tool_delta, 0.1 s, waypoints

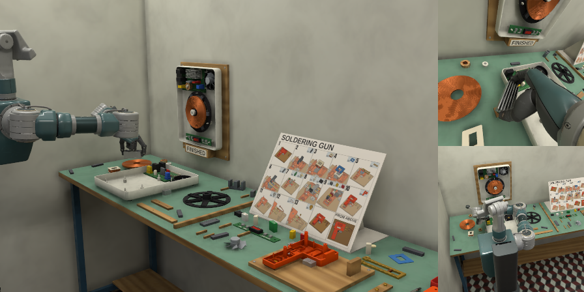R -385 504 2111, 3 96 29, 99 0 -11, 70, tips 15 4 125, 24 88 126, 6 89 125, -10 42 56, -22 42 51. Base. Camera 605, 0 22 98, 100 1 0

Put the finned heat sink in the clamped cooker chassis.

R482569495491502533486t502536495i499480499m500482497r500500500l501499501 B500500501
